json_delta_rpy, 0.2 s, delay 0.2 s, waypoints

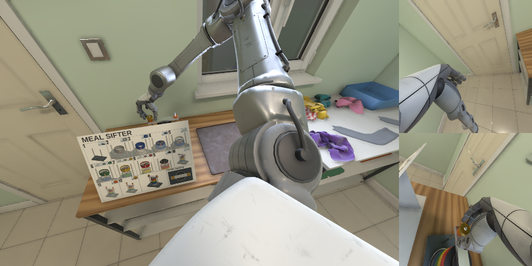R 635 -325 204, 0 0 -100, 93 37 0, 39, tips 14 23 134, 26 79 135, 7 78 135, -11 44 64. L 490 449 372, 0 0 -100, -100 0 0, 104, tips 9 10 133, 25 -112 135, 6 -113 135, -11 -113 131. Base. Head -51 45. Camera 105 -63 627, 44 -55 -71, -78 -62 0

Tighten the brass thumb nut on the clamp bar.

{"right": {"position": {"x": 0.0, "y": 0.1, "z": -0.6}, "rotation": {"roll": 0.0, "pitch": 0.1, "yaw": 3.5}, "grip": 0.39, "thumb": {"thumb_x": -0.2, "thumb_y": 0.0, "thumb_z": 0.0}, "index": {"index_x": -0.5, "index_y": 0.7, "index_z": 0.1}, "middle": {"middle_x": 0.0, "middle_y": 1.0, "middle_z": 0.0}, "ring": {"ring_x": 1.0, "ring_y": -1.0, "ring_z": 6.0}}, "left": {"position": {"x": 0.1, "y": -0.2, "z": 0.1}}, "base": {"forward": 0.3, "left": 0.4, "turn_left": 0.0}, "head": {"pan": 0.2, "tilt": 0.0}}
